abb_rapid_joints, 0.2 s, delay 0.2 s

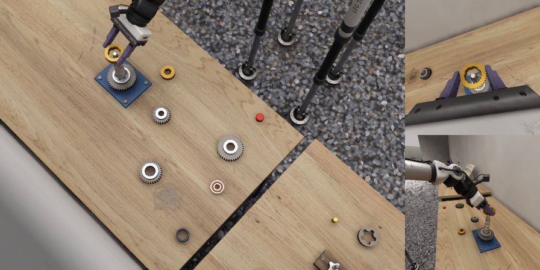R joints 89 104 -96 116 64 -42 -129, 775 -249 206, 72 -9 -69, -12 -99 0, 57. Torso joints 665. Base. Camera 1119 390 1528, -24 -20 -95, -69 72 2
MoveAbsJ [89.3,103.7,-96.4,116.5,64.4,-42.2,-128.9], vmax, fine, tool0;
g_MoveTo 56.9;
Set_torso [665.5];
Set_base [0.0,0.0,0.0];

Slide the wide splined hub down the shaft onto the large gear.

MoveAbsJ [87.9,97.0,-102.2,116.1,52.6,-41.8,-124.1], vmax, fine, tool0;
g_MoveTo 45.8;
